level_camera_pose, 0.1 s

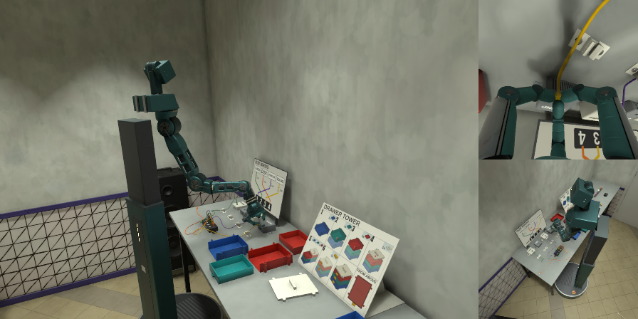R 69 778 1695, 23 93 29, -32 -21 92, 7, tips 0 -13 136, 11 6 136, -8 4 134. Base. Camera 825, -1 23 97, 100 6 0
R517695674523593529468479592007t500500500i500500500m500500500 B500500500

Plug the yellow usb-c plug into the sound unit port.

R515695675523595519491483598000t500507495i492494494m504497497
